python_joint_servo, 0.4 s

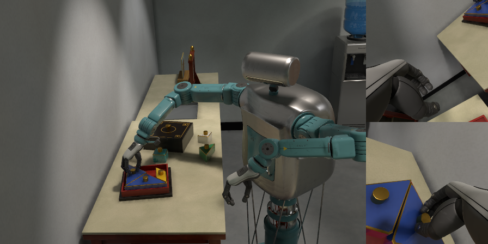R joints 94 55 -102 85 -114 42 -143, 615 -336 83, 0 0 -100, 99 10 0, 20, tips 15 28 124, 21 64 125, 4 63 126. L joints -13 110 24 136 78 -48 44, 421 271 226, 0 0 -100, -94 35 0, 28, tips 15 -25 124, 21 -68 125, 4 -68 125. Torso joints 279. Base. Camera 1023 1224 1032, -36 -84 -41, -90 42 -6
right.servo_j([1.641, 0.965, -1.785, 1.491, -1.991, 0.726, -2.490])
right.gripper.move(0.020)
right.move_thumb(0.015, 0.028, 0.124)
right.move_index(0.021, 0.064, 0.125)
right.move_middle(0.004, 0.063, 0.126)
left.servo_j([-0.220, 1.915, 0.414, 2.377, 1.366, -0.837, 0.772])
left.gripper.move(0.028)
left.move_thumb(0.015, -0.025, 0.124)
left.move_index(0.021, -0.068, 0.125)
left.move_middle(0.004, -0.068, 0.125)
torso.move(0.279)
base.move(0.000, 0.000, 0.000)

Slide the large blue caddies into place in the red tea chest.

right.servo_j([1.640, 0.965, -1.785, 1.491, -1.991, 0.725, -2.489])
right.gripper.move(0.002)
right.move_thumb(0.016, 0.044, 0.120)
right.move_index(0.020, 0.052, 0.122)
right.move_middle(0.004, 0.057, 0.123)
left.move_index(0.022, -0.068, 0.125)
